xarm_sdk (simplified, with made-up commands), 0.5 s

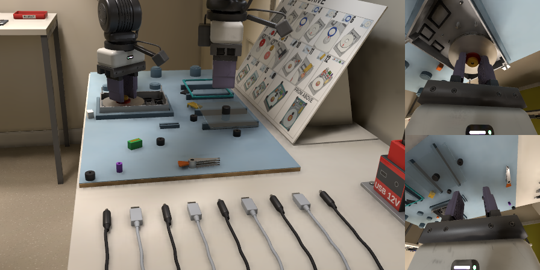R 175 -108 136, 0 0 -100, 0 -100 0, 41. L -41 46 46, 0 0 -100, -59 -81 0, 28. Base. Camera 144 -859 347, 0 92 -40, 100 2 3
right.set_servo_cartesian([174.8, -107.9, 135.7, -180.0, 0.0, -0.1])
right.set_gripper_position(367)
left.set_servo_cartesian([-41.2, 46.1, 46.1, 179.8, 0.0, -36.2])
left.set_gripper_position(249)
base.move(0.0, 0.0, 0.0)

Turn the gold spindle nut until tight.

right.set_servo_cartesian([175.2, -107.8, 135.6, -180.0, 0.0, -0.1])
left.set_servo_cartesian([-40.5, 45.7, 46.4, 179.9, 0.0, 26.8])
base.move(0.0, -0.1, 0.0)
